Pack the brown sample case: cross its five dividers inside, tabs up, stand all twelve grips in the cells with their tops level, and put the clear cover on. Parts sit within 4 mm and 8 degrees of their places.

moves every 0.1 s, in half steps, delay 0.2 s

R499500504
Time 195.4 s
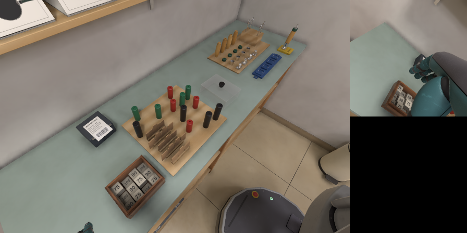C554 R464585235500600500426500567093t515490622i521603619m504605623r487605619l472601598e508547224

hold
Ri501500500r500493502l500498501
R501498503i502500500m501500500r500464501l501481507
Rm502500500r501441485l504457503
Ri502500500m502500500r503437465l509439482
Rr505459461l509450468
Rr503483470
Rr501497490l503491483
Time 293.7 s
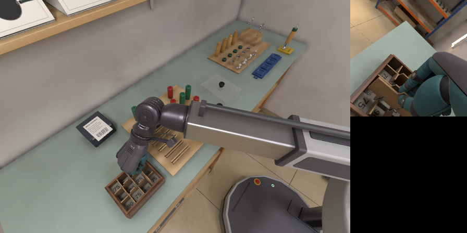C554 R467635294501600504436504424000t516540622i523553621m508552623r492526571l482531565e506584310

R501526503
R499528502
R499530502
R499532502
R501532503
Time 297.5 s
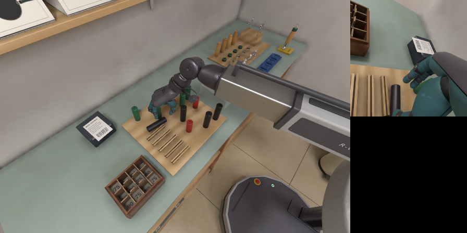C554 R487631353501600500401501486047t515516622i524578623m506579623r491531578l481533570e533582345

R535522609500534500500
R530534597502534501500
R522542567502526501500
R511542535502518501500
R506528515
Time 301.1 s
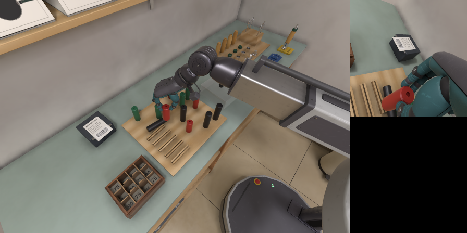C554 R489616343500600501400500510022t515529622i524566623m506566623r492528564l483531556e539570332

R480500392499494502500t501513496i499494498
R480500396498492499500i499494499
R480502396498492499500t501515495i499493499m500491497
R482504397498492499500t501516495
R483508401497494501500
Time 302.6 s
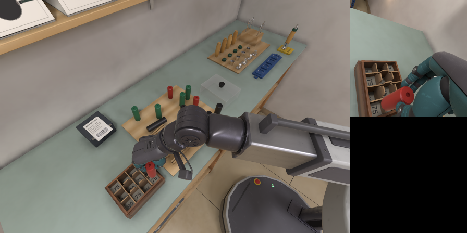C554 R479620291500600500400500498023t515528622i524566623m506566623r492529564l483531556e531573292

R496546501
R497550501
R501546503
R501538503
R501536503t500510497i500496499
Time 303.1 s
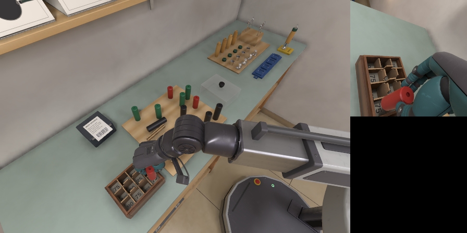C554 R478629291501600501400501498023t515529622i524566623m507566623r492529564l483531556e530580291

R499534502
R499534502
R499530502
R501518503t501511496m499493497
R501506503
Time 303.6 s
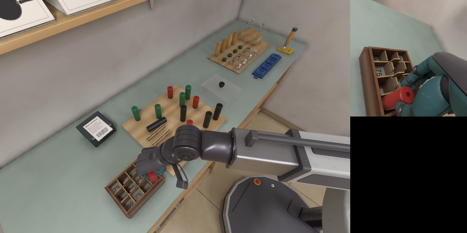C554 R478638291500600501400501498023t515529622i524566623m507566624r492529564l483531556e530588291

Rt501512496i499495499m499492497
Rt501511497
Rt500508498i499496499m500495498
Rt500503500i500499500m500498500
R499500504500502500500t500499500i500501500m500501500r500500501
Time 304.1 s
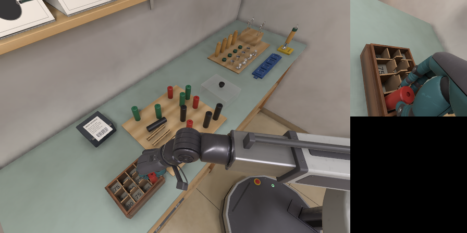C554 R478641291500600501400500498022t516529622i524566623m506566623r492529564l483531556e530590291

Rr500500501
Ri500501500m500501500r500500499
R501500503t500499500i500501500m500501500r500500499
Ri500502500m500502500
Rt500499500
hold
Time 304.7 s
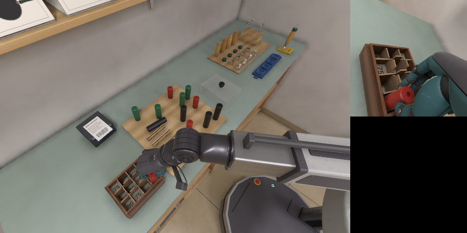C554 R478641291500600502400501499026t516527622i524568623m506568623r493529565l483531557e530590291

R499496502t500498500i500501500m500502500r499500503l500499504
R501478503t500495500i500505500m500505500l499500505
R503458510t500492500i500508500m500508500r499501509l499501509
R516454541500502500500t500492500i500508500m500507499l500500505
R527464575500504500500r500501506l501500506
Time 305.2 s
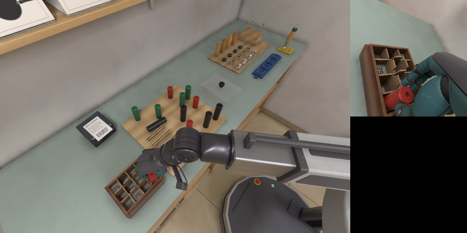C554 R478638292500600502400500499034t515524622i524572623m506572623r492529568l482531560e531587291

R537478595m500502500r500501503l500501506
R539486602498504499500r500501503
R541494605
R541498603500504500500r500501501l500501502
R541498603
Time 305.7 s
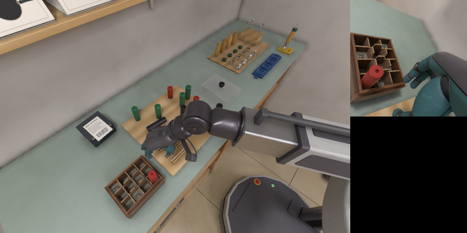C554 R486631312500600501400500502047t515517622i524579623m506579623r492531577l482532569e539582309

R541500603500504500500
R539500602501504498500
R541502603501504498500
R539502602500504500500
R539504602500504500500
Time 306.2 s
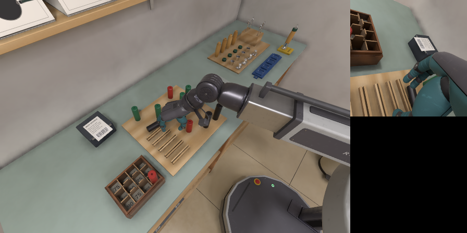C554 R497630338500600500400500504047t515517622i524579623m506579623r492532578l482532570e548582330

R540506600500504500500
R537508595
R528514573501502498500
R518518546501502498500
R507514522
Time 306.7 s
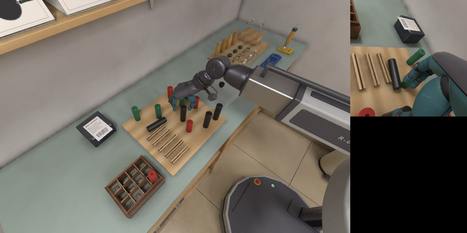C554 R506632361500600500400500507047t515517622i524579623m506579623r492532578l482532570e554583347

hold
hold
R502500501
hold
hold
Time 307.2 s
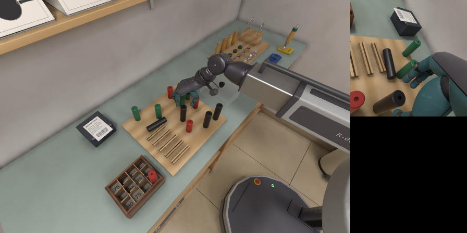C554 R509634367500600500400500508047t515517622i524579623m506579623r492532578l482532570e556585352

R499520502t500503500i499496500m500496500
R499540502t500506500i499493500m500493500
R501538503501500503500t500509500i500490500m500490500
R501524503t500511500i500489500m500489500
R501512503t500510500i500495500m500494500
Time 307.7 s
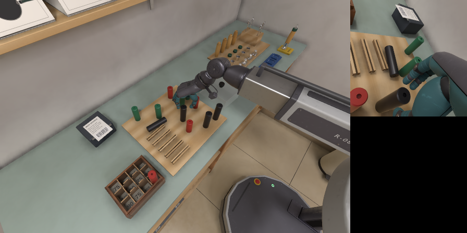C554 R509640367500600500400500508036t515521622i524572623m506572623r492532578l482532570e556590352

Rt500503500i500496500m500495500
Ri500499500m500498499
Rt500506498i499495499m500494498r500499497l501500499
Rt501513496i499493499m500493497r500499496l501499496
Rt501514495m500493497l502499496
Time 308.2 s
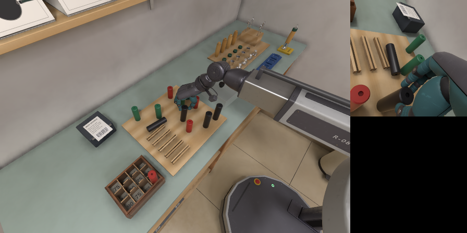C554 R509642367499600501400499508025t515526622i524567623m506566623r492532578l482532570e556591352

R500496500t501515495i499492498m500491497r500499496l502499496
R500474500r500499496l502500496
R498448499r500499496l501499496
R496418494r500499496l501499496
R492400487498498499500r500499496l500499496
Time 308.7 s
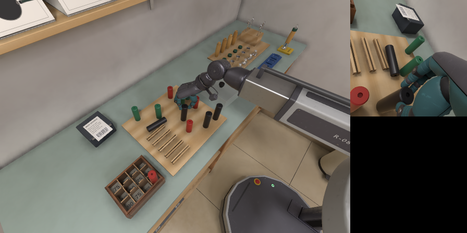C554 R509638366499600501400499508022t515528622i524565623m506565623r492530573l484531564e556590351

R487396470
R478404452500496500500r500499496l500500498
R469420430500496500500t502515496r500499496l500501498
R463438416498496499500
R458458406r500500496l500501499
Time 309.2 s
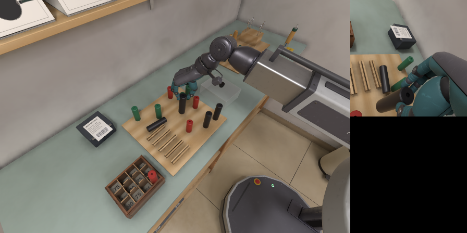C554 R504612356500600501400500506022t515528622i524565623m506565623r492529567l483530558e552566343

R456474400500496500500
R452486397
R453494395497496501500
R454498398497496501500
R454500398
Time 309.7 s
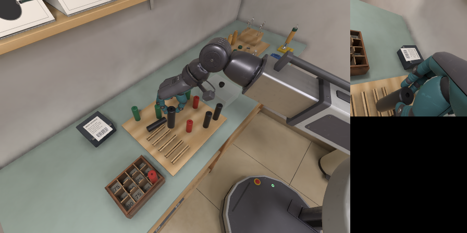C554 R494605332500600501400500503022t516528622i524565623m506565623r492528565l483531557e544561326

R454500398500496500500
R454500398
R454500398497496501500
R455500396497496501500
R457504403
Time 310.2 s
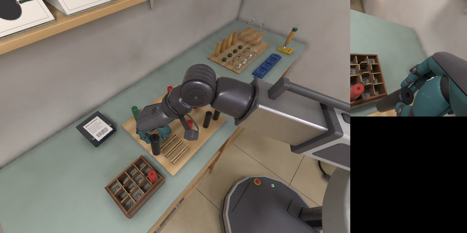C554 R480605302500600501400500500022t516528622i524565623m506565623r492528565l483531557e531561300

R462510413
R476526447497498501500
R491538482
R501530503
R503512505500500500500
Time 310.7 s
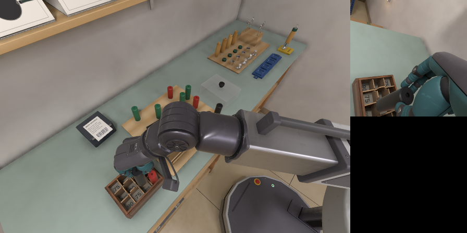C554 R472609284500600500400500498022t516528622i524565623m506565623r492528565l483531557e524563286

hold
hold
R496512505503500497500
R492528506504500493500
R492542506
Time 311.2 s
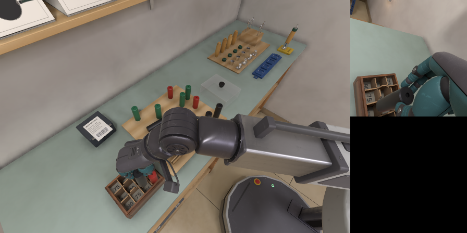C554 R472613284501600501400501498022t516528622i524565623m506565623r492528565l483531557e524567285

R496550505501498496500
R501546504
R501540503500500500500
R501534503
R501534503
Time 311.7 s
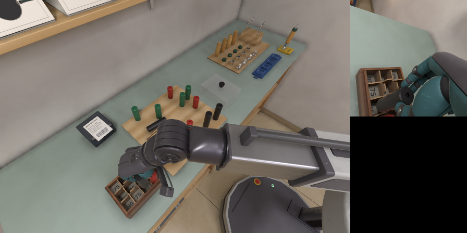C554 R471624285504600503400504497022t516528622i524565623m506565623r492528565l483531557e521574285

R501534503
R499536502
R499540502
R499540502
R501536503
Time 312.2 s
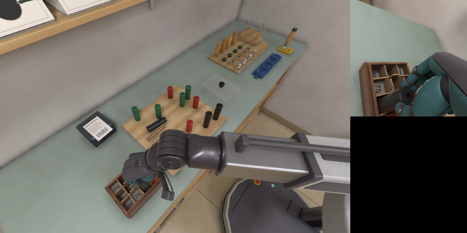C554 R471634285504600503400504498022t516528622i524565623m506565623r492528565l483531557e522584285

R501530503
R501518503
hold
hold
hold
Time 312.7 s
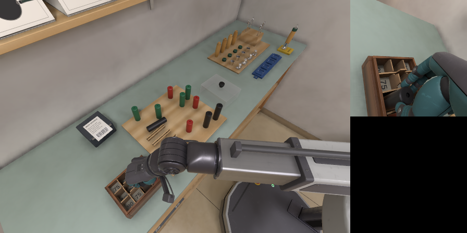C554 R471641285504600503400504498022t516528622i524565623m506565623r492528565l483531557e522589285

R499500502500502500500t500508498i500496500m500496499
Rt500499500i500499500m500501500r500500499
Ri500501500r500500499
Rr499500500
Rt500499500i500501500m500501500r499500500
Ri500501500m500501500r500500499
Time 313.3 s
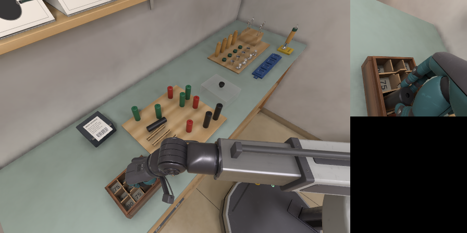C554 R471641285504600503400504499027t515525622i524567623m506567623r492528565l483531557e522589285

Rt500498500i500502500m500502500r501500500
hold
R501496503t500499500
R501478504t500497500i500504500m500505500r499500503l500500502
R505458510t500494500i500508500m500508500r499501506l500500508
R524458540t500493500i500509500m500509500l499500506
R546468570l499501508
R557482587497498501500r499502505
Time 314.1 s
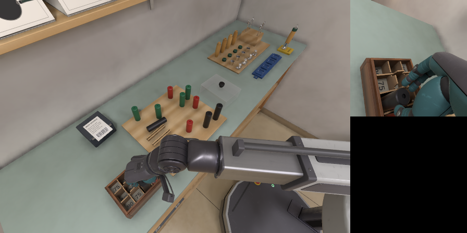C554 R471636285504600503400504499035t515522622i524572623m506572623r492529568l483531559e522586285

R560490592r499502505
R561496595r500501503l500501502
R561498595500500500500r500501503l500501502
R559498594499498502500
R559500594l501500503
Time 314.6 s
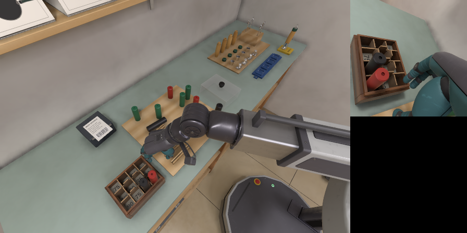C554 R485632306503600502400503498046t515517622i524578623m506578623r491531576l482532567e536582303

R561502595
R560504592500500500500l500500501
R560508592l500500501
R560512592500498500500
R558522589
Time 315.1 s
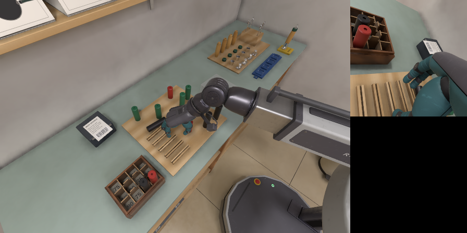C554 R501632330501600501400501497047t515517622i524578623m506578623r491532578l482532570e551583323

R551534579498500499500
R536542556498500499500
R519540532
R505524510
R501508503
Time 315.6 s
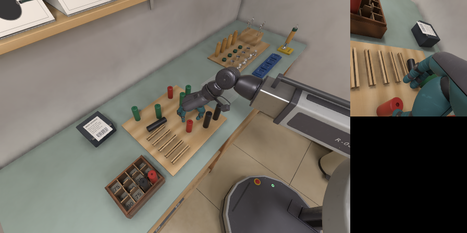C554 R515639350500600500400500496047t515517622i524578623m506578623r491532578l482532570e562589340

hold
hold
R499522502t500501500i500498500m500498500
R499540504501500503500t500505500i500495500m500494500
R499540504t500508500i500491500m500491500
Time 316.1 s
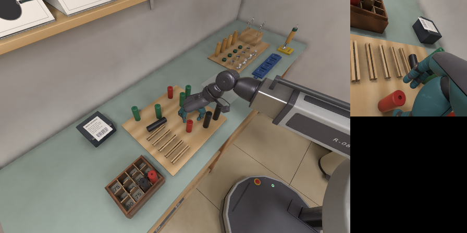C554 R516642351500600500400500496047t515517622i524578623m506578623r491532578l482532570e563591340

R501526503t500511500i500489500m500489500
Rt500511500m500494500
Rt500503500m500494500
R499500502t500499500m500499500
Rt500504498i499496499m500496498r500499499l501500500
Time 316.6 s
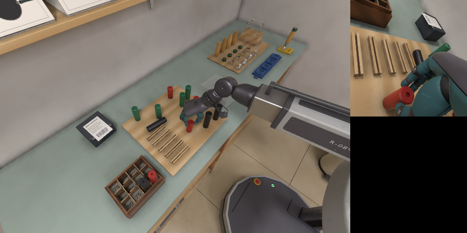C554 R516649351499600501400499496025t515527623i524567623m506567623r491532578l482532570e563597340

Rt501512496i499495499m500494498r500499496l501499497
Rt502516495i499493499m500493497l502499496
R499496502r500499496
R499474502i499492498m499492497r500499496l502500496
R499448502t501514496r500499496l501499496
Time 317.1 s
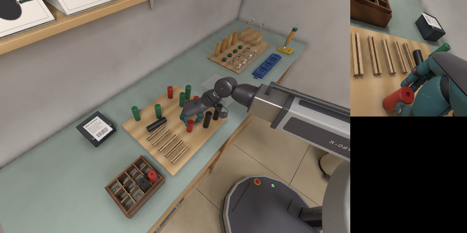C554 R516649351499600501400499496023t515528621i524566623m507566623r492531575l483531567e563597340

R497418495r500499496
R492400487r500499496l501499496
R480396472
R468404457r500499496l501500497
R457420439r500499496
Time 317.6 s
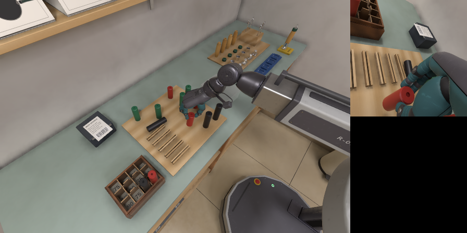C554 R514631349499600501400499496022t515528622i524565623m506565623r492529570l484530561e563585339

R449436426498500499500
R442458417498502499500r500500496l500501499
R437474411
R436486409
R437494407
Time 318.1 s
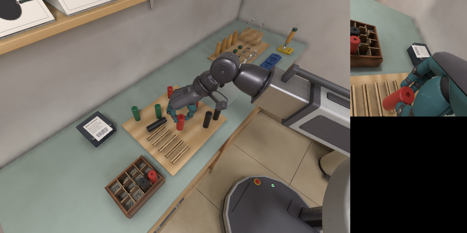C554 R501614331500600501400500497022t515528622i524565623m506565623r492528567l484530558e552569326

R437498407r500500497l500500499
R437500407
R437500407
R437500407499502502500
R438498407
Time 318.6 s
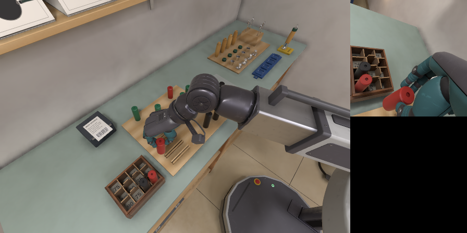C554 R483613303500600501400501497022t515528622i524565623m506565623r492529564l483531556e534567301

R438500407
R441504412
R446510423
R469526456
R489540483
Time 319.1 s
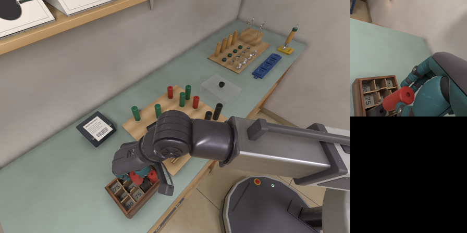C554 R467614280500600501400500498022t515528622i524565623m506565623r492528564l483531556e519568282

R499530502
hold
hold
hold
R499516504497500497500
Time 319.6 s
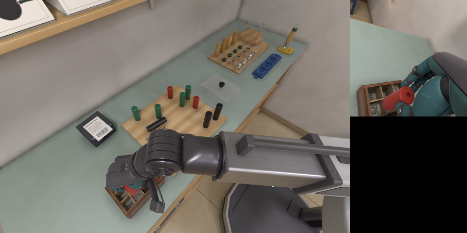C554 R465620277500600501400500498022t515528622i524565623m506565623r492529564l483531556e518572280

R496534505497500495500
R496548505497500495500
R499550504
R501544503
R501538503
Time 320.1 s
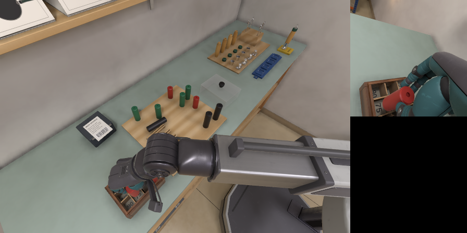C554 R465627278503600499400503498022t515528622i524565623m506565623r492529564l483531556e516577281

R499536502
R499536502
R501534503
R501530503
R501518503
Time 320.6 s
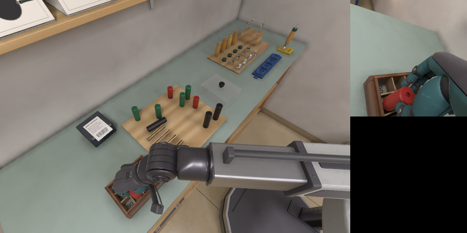C554 R465638277503600499400503498022t515528622i524565623m506565623r492529564l483531556e516588281

hold
hold
R499498502500502500500t500511497i499494499m500495498
Rt500504499i500498499m500498499r500500499
R499498502500502500500t500499500i500501500m500501500r500500501
Rr499500500
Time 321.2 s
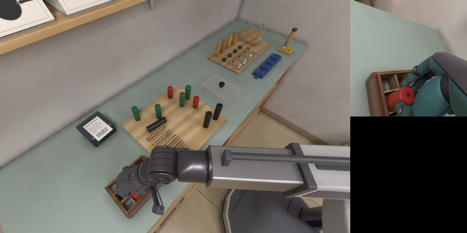C554 R465641277503600499400503498022t515528622i524565623m506565623r492529564l483531556e516590281

Rt500499500i500501500m500501500r500500499
R501500503i500501500m500501500r500500499
Rt500499500i500501500m500501500
Ri500501500
R499496504t500499500i500501500m500501500
